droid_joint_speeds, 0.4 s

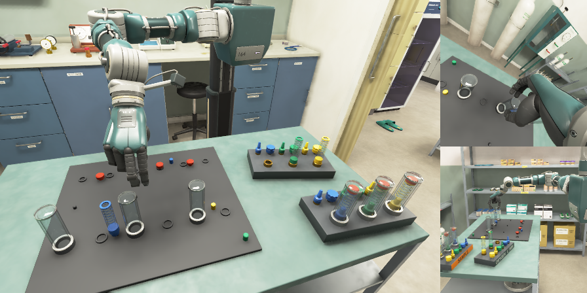R joints 107 84 -111 87 75 -51 27, 547 -526 168, 2 -1 -100, 95 -30 3, 38, tips 15 20 124, 23 74 126, 6 73 125, -10 40 66, -21 39 60. Torso joints 734. Base. Camera 952 -562 501, -72 39 -57, 45 89 4

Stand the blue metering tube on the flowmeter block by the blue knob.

[-0.04, -0.11, -0.22, -0.67, 0.61, 0.31, -0.71, 0.61, 0.000, 0.000, 0.000, 0.000, 0.000, 0.000, 0.000, 0.000, 0.000, 0.000, 0.000, 0.000, 0.000, 0.000, 0.000, 0.002, 0.000, 0.000, 0.000]
